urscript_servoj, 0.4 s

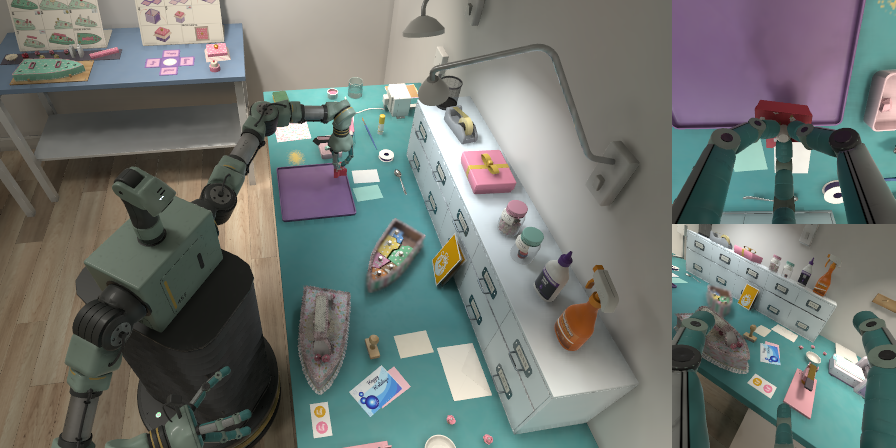R joints 5 47 23 138 -98 65 -118, 400 -215 275, 57 82 -7, 81 -58 -12, 142, tips 0 -82 147, 71 41 147, -71 41 147. L joints 65 106 -78 67 -109 98 84, 169 776 94, 0 0 -100, -90 44 0, 9, tips 0 13 146, 12 -7 146, -10 -6 146. Torso joints 254. Base. Camera 717 -453 1304, -27 59 -76, 90 44 3
servoj([0.0819, 0.8227, 0.3951, 2.4112, -1.7044, 1.1288, -2.0586]) # right
rq_move(0) # right
set_thumb([0.000, -0.082, 0.147]) # right
set_index([0.071, 0.041, 0.147]) # right
set_middle([-0.071, 0.041, 0.147]) # right
servoj([1.1347, 1.8573, -1.3630, 1.1609, -1.8947, 1.7102, 1.4654]) # left
rq_move(239) # left
set_thumb([0.000, 0.013, 0.146]) # left
set_index([0.012, -0.007, 0.146]) # left
set_middle([-0.010, -0.006, 0.146]) # left
set_torso([0.254])
set_base([0.000, 0.000, 0.0000])

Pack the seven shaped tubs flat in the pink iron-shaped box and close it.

servoj([0.0818, 0.8223, 0.3934, 2.4107, -1.7052, 1.1283, -2.0592]) # right
servoj([1.0296, 1.7296, -1.0309, 1.2530, -2.1282, 1.9522, 0.9831]) # left
rq_move(255) # left
set_thumb([0.000, 0.000, 0.139]) # left
set_index([-0.005, 0.002, 0.135]) # left
set_middle([0.006, 0.004, 0.135]) # left
